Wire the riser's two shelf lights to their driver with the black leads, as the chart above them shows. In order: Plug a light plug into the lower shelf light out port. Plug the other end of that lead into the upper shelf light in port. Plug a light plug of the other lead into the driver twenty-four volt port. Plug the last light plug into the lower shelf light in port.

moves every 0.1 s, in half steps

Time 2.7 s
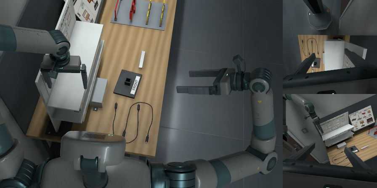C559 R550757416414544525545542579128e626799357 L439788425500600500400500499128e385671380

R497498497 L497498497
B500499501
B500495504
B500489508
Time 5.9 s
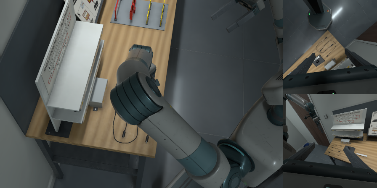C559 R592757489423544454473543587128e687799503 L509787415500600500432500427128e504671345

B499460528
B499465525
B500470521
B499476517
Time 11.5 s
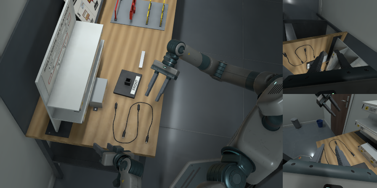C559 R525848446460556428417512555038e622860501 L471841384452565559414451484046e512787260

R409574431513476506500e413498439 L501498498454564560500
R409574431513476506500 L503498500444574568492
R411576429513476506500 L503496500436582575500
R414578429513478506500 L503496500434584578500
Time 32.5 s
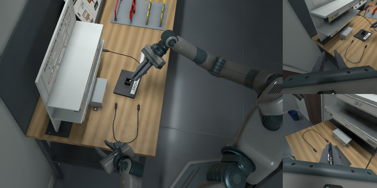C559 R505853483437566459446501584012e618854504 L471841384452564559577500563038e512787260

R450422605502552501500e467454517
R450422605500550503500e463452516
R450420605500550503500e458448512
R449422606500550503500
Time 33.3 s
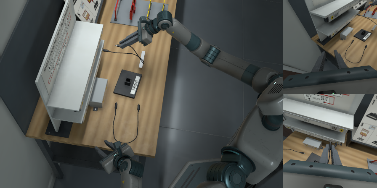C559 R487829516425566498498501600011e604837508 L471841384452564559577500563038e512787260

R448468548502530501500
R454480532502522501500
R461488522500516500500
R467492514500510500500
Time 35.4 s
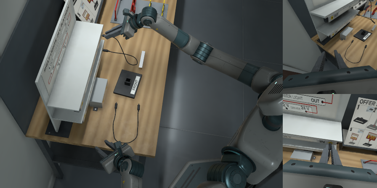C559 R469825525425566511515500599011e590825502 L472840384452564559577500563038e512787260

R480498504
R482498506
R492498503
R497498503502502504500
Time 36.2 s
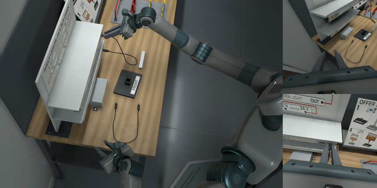C559 R468825525425565512515500599011e590825502 L471841384452564559577500563038e512787260

hold
hold
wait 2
R507498501
hold
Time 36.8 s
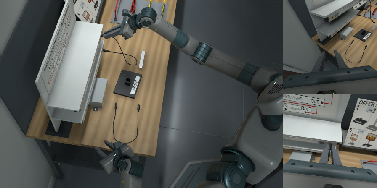C559 R468825525425565512515500599011e590825502 L471841384452564559577500563038e512787260

hold
hold
R507496501498500499527 L507506522500506500500
R510494501 L511516546500512500500
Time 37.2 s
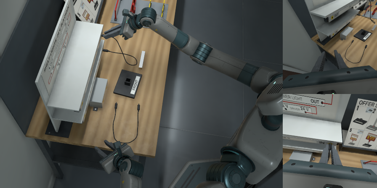C559 R468825525424564512515500599013e591826502 L471841384452564560578500563038e512787260

R517482499 L515532578500522500500e443480564
R527468499 L517542604499528502500
R541450495 L521550620500534500500
R556436493 L523554630500538500500
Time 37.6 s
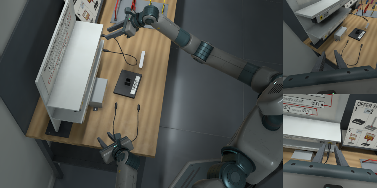C559 R472821524425565512516500599038e592825504 L474847399461565565586500552038e502783272

R572428490e520490525 L526556633500540500500
R580428489e523494525 L526556633500540500500
R580436489 L525556634500540500500
R572448490 L525556634500540500500
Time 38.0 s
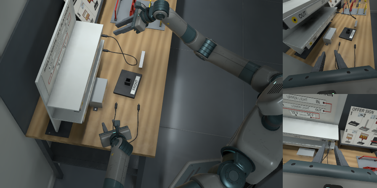C559 R483810523425565512516500599038e596824508 L477857421476565572595500531038e491782293

R558462494 L523558633500540500500
R541474495 L524560629499540502500
R525486498 L520558615500538503500
L518556599502532501500
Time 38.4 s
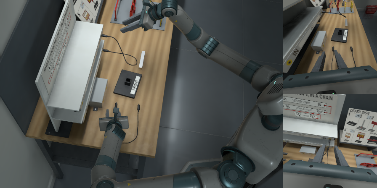C559 R491805522425565512516500599038e599823511 L481867442493565575600500509038e484780317

R507496498 L513550577500526500500
L512542557500520500500
L509532539
L506524524502508501500
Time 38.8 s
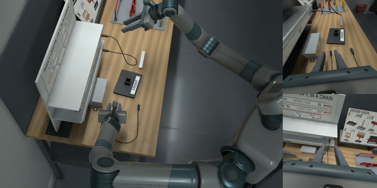C559 R491805522425565511515500599038e599823511 L483875453503565576600500496038e482779334

L504516511
L500508506
hold
hold
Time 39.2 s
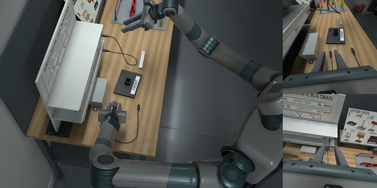C559 R491804521425565511515500599038e599823511 L483877455504565576600500494038e482781336

L503500500
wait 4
R501498498
hold
hold
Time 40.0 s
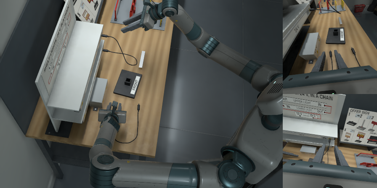C559 R491805521425565511515500599038e599823511 L483878455504565576600500494038e482781336

R501498498 L505504504499500502486
L505512510
L505524515497498500500
L504532520
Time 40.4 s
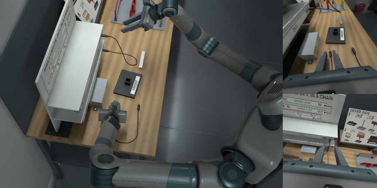C559 R491805521425565511515500599038e599823511 L483880456504565576600500494024e482783337

L504536520
L503538518
L504532514
L505524510
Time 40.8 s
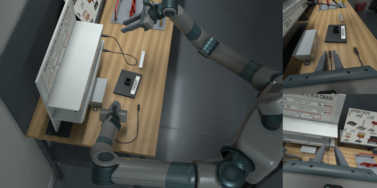C559 R491805521425565511515500599038e599823511 L484886459504566575600500495024e482789341

L503514505
L504508501
hold
L503500500
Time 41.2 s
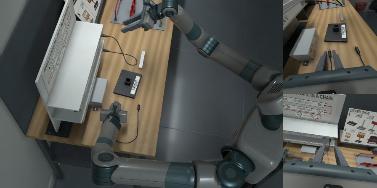C559 R491805521425565511515500599038e599823511 L484888460504566575600500495024e482791341

hold
L503500500500500500476
hold
hold
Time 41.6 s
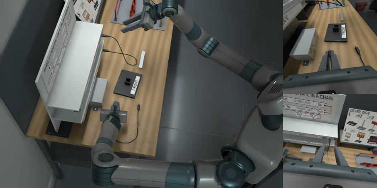C559 R491805521425565511515500599038e599823511 L484888460504566575600500495011e482791341

hold
L503500500
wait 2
L507486495500492500500
L509472492500486500500
L509456492500474500500
L505446494500466500500
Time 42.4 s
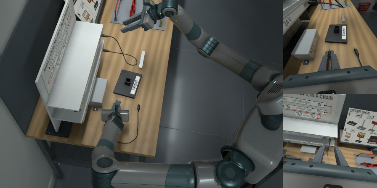C559 R491805521425565511515500599038e599823511 L484885459499566575600500502011e482794336

L504444498500460500500
L500440503502456501500
L498440509502454501500
L495440512502452501500e502526525
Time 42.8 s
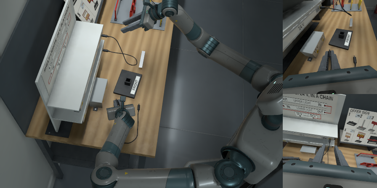C559 R491805521425565511515500599038e599823511 L485876459481566573597500525011e482800332

L496442517500452500500e501516543
L496446520500452500500
L500458531500452500500
L502474538502452501500
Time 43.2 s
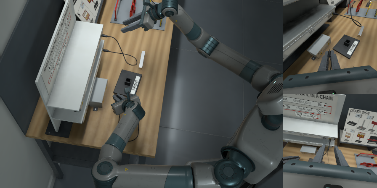C559 R491805521425565511515500599038e599823511 L484867462463566565587499550011e482802340

L502492544500452503500
L502508544499452502500
L503522542499452502500
L504532538500452500500
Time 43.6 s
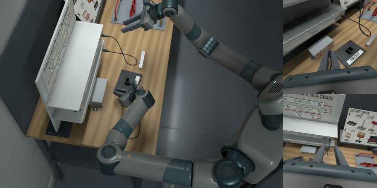C559 R491805521425565511515500599038e599823511 L484868470447566552570500571011e485807358

L504536535502452501500
L503538534502454501500
L502540531502454501500
L501538530499454502500
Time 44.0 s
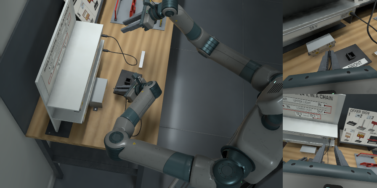C559 R491805522425565511515500599038e599823511 L484874476435566537549499587011e492814375

L499536526499456502500
L498530524500460500500
L496526520500466500500
L494520516502474501500
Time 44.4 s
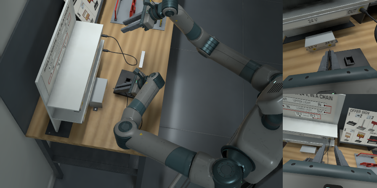C559 R491805522425565511515501599038e599823511 L483880480428566520527500596011e501820389

L492518512502480501500
L491514511502484501500
L485510508500488500500
L485506508
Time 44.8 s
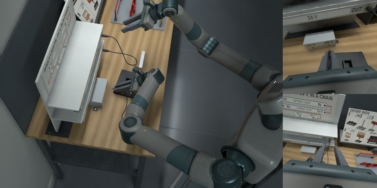C559 R491805522425565511515500599038e599823511 L482883482426566512516500599011e506822395

L483502504
L487500502
hold
L496498499
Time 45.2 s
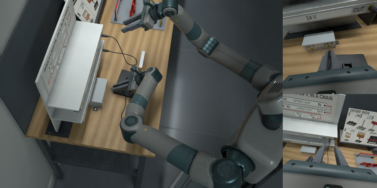C559 R491805522425565511515501599038e599823511 L479884483426566511515500599011e506822395

hold
hold
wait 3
L500496497
L498496496
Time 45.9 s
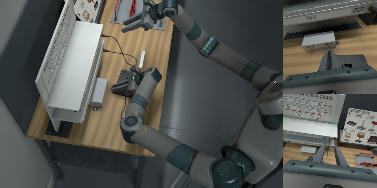C559 R491805522425565511515501599038e599823511 L479884483426566511515500599011e506822395

hold
hold
hold
L497498497502498501500
L493496496
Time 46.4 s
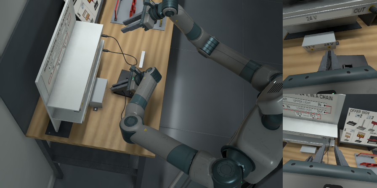C559 R491805522425565511515501599038e599823511 L478884483426566511515500599011e506822395

L487496497
L483496499
L482498500
L482498500
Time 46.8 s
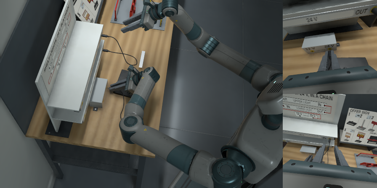C559 R491805522425565511515501599038e599823511 L476884483425566511514500599011e506822395

L482498500
L482496500
L479498497
L477498499
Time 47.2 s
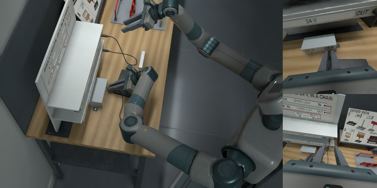C559 R491804522425565511515501599038e599823511 L474884484426566511515500599011e505821395

L477498499500500503500
L477498499
L483498499
L495498496
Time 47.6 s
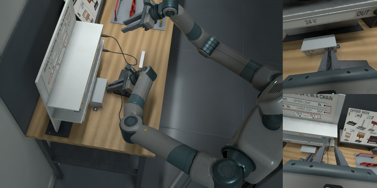C559 R491805522425565511515501599038e599823511 L473884484426566511515500599011e506821395

L500498494
L504498495
L505498494
hold
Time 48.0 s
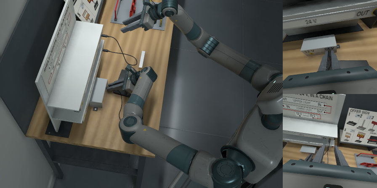C559 R491805522425565511515501599038e599823511 L473884484425565512515499599011e505821395

hold
hold
L503496497500500500500
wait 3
L503496497500500500527
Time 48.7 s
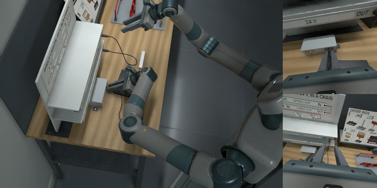C559 R491805522425565511515501599038e599823511 L473884484425565512515499599012e505821394

hold
hold
hold
L505492497
L519478493500498500500
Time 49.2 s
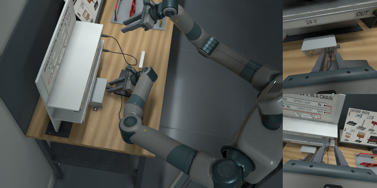C559 R491805522425565511515501599038e599823511 L473883484425565512515499599038e505821394

L534462485500504500500
L548454478500514500500
L553454472497528500500
L556462469498538499500
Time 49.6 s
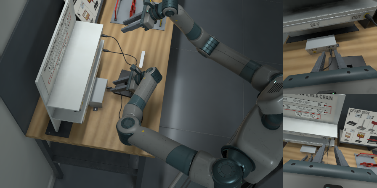C559 R491805522425565511515501599038e599823511 L480877481426565517522500598038e502819391

L554470465498544499500
L554478462498546499500
L555482460498546499500
L556486459498546499500
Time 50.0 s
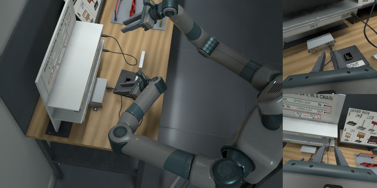C559 R491805522425565511515501599038e599823511 L488873476433566534545500589038e494815379

L555488457500546500500
L555492457500548500500
L555494455498548499500
L556496453498548499500
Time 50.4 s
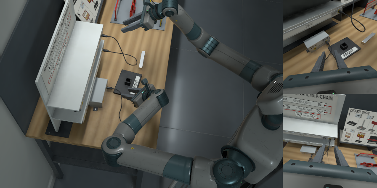C559 R491805522425565511515501599038e599823511 L497871469444566550567501574038e489813365

L556496453498548499500
L557500452498548499500
L557500454498548499500
L559504453498546499500
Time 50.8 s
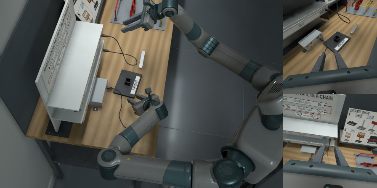C559 R491805521425565511515501599038e599823511 L506871461459567563584501554038e485810351

L556506456498546499500
L554510459498542499500
L546514468500536500500
L537518479501530498500
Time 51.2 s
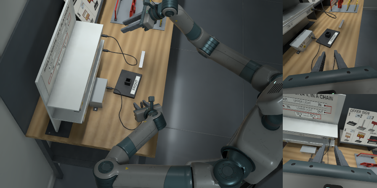C559 R491805521425565511515500599038e599823511 L514873454476567570595501532038e483808340

L526522488501522498500
L515522497498516499500
L509520502498510499500
L505514504
